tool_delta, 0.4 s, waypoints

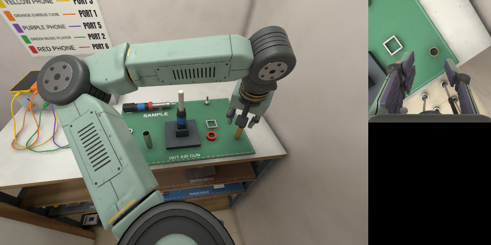R 180 351 331, 14 95 28, 88 1 -47, 49. Camera 1300, 0 74 67, 100 0 0

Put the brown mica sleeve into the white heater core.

R500509529498500503500
